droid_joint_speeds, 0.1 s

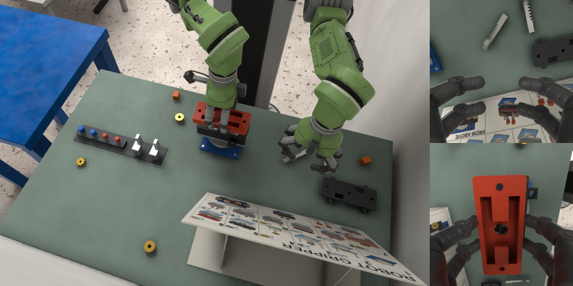R joints -36 -14 56 72 118 150 -27, 403 36 962, 1 1 -100, -100 -1 -1, 52, tips 18 -35 146, 18 34 146, -18 34 146, -18 -35 147. L joints 9 -29 79 55 131 133 17, 452 260 949, 0 0 -100, 25 97 0, 38, tips 18 27 131, 18 -27 130, -18 -27 131, -18 27 130. Torso joints 797. Base. Camera 819 149 1603, -46 -15 -88, -30 95 -1

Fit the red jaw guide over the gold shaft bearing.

[-0.09, -0.20, -0.03, 0.22, 0.02, -0.02, 0.10, 0.70, 0.000, 0.000, 0.000, 0.000, 0.000, 0.000, 0.000, 0.000, 0.000, 0.000, 0.000, 0.000, 0.00, 0.02, -0.01, -0.02, 0.00, 0.00, 0.00, 0.70, 0.000, 0.000, 0.000, 0.000, 0.000, 0.000, 0.000, 0.000, 0.000, 0.000, 0.000, 0.000, 0.000, 0.000, 0.000, 0.00]
